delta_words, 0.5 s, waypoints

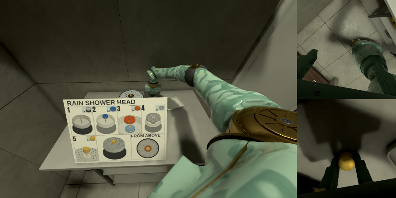R 32 530 593, 0 100 -1, 99 0 -16, 29. L -470 196 -132, 0 100 0, 76 0 66, 110. Base. Head -41 42. Camera 546, 0 67 74, 100 0 0

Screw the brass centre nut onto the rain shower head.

R up 25 tipaway 0 close 14 L right 0 tipaway 0 B500500500
